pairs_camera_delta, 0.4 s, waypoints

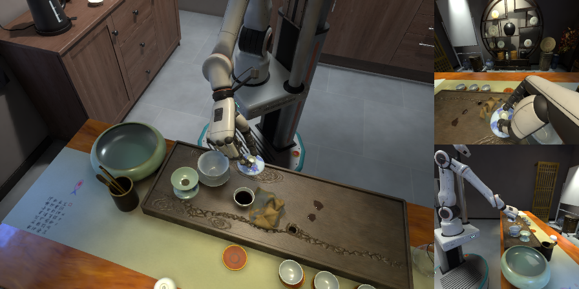R 101 39 916, 55 72 43, -45 69 -57, 12, tips 22 43 177, 22 88 179, 9 64 90, -14 60 80, -31 59 73. Camera 1623, 1 -63 -78

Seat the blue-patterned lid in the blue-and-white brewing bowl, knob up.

position x=-91 y=-24 z=+3 rotation rx=+0.5 ry=+5.1 rz=+6.8 grip=-12 thumb thumb_x=+1 thumb_y=+9 thumb_z=-2 index index_x=+1 index_y=-9 index_z=-2 middle middle_x=+0 middle_y=+0 middle_z=+0 ring ring_x=+0 ring_y=+0 ring_z=-1 little little_x=+1 little_y=+0 little_z=+0
